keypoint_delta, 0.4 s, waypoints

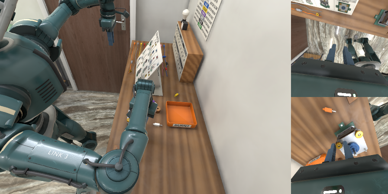R 23 565 391, 0 100 1, -93 0 36, 25. L -158 362 744, 1 100 0, -4 0 -100, 23. Base. Camera 687, 5 72 69, 100 -7 0

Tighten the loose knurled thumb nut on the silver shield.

R500500500483500504517500496 B500500500
